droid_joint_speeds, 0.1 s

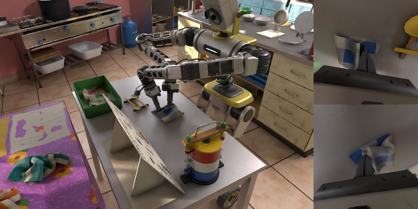R joints 78 49 -106 140 -130 67 -71, 299 -95 31, 23 26 -94, 13 95 30, 2. L joints 87 -23 -112 54 105 -92 -111, 370 -106 30, -17 31 -93, -13 -95 -30, 2. Torso joints 426. Base. Camera 920 800 757, -43 -71 -56, -84 53 -4

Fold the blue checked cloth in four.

[0.05, 0.22, -0.06, 0.03, 0.11, -0.13, -0.31, 1.00, -0.18, -0.06, 0.22, -0.19, -0.25, -0.15, 0.04, 0.98, 0.004, 0.000, 0.000, 0.00]
